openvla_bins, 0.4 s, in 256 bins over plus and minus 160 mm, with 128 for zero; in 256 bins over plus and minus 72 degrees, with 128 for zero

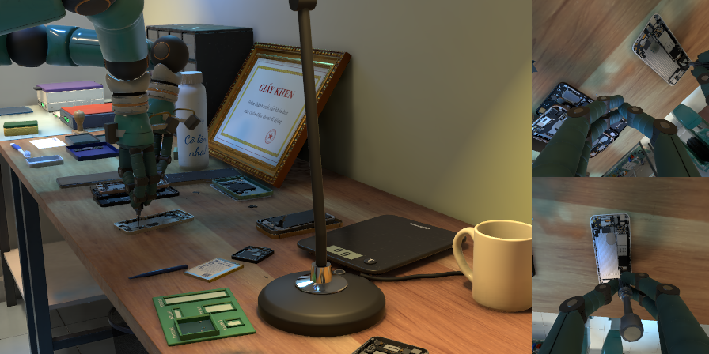R -218 34 1244, 3 97 25, 58 18 -80, 3, tips 0 -9 145, 12 9 146, -12 13 145. L -223 0 1384, -18 98 1, -34 -5 -94, 0, tips 0 6 145, 12 -4 146, -12 -3 146. Base. Camera 391, -2 -97 -25

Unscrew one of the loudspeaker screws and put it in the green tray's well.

128 126 127 128 128 128 0 128 128 128 128 128 128 128 128 128 128 128 128 128 128 128 0 128 128 128 128 128 128 128 128 128 128 128 128
